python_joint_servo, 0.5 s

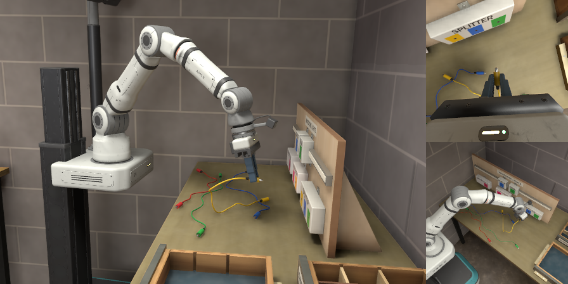R joints 30 39 84 8 44 -26, 649 -314 152, 26 -4 -96, -16 -99 0, 12. Torso joints 515. Base. Camera 729 -1375 476, -18 96 -21, 98 19 2
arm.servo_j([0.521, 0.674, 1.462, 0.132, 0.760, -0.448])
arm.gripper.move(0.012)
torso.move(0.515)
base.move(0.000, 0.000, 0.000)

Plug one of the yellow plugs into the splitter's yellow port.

arm.servo_j([0.406, 0.780, 1.366, 0.185, 0.766, -0.618])
arm.gripper.move(0.000)
